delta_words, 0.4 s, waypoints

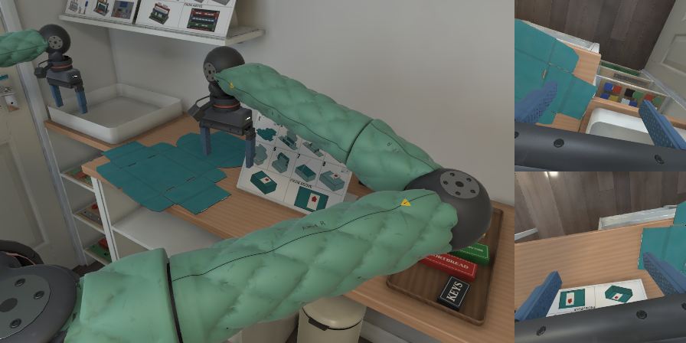R -67 427 794, 0 100 0, -87 0 50, 110. L -604 450 1171, 0 100 0, -87 0 50, 110. Base. Camera 661, 0 51 86, 100 -1 0

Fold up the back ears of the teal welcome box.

R left 1 down 71 near 1 tipaway 0 L left 1 down 71 near 1 tipaway 0 B500500500
